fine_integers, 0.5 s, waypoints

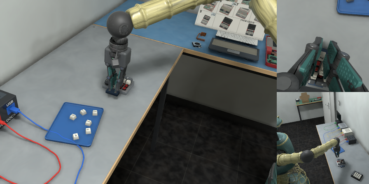R 772 -126 76, 0 1 -100, 99 16 0, 14. Camera 339 600 670, 34 -73 -60, -87 -48 10
77158,-12588,7584,-20343,-23825,-123,1357

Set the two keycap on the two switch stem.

78414,-18437,6555,-20603,-23677,-36,986
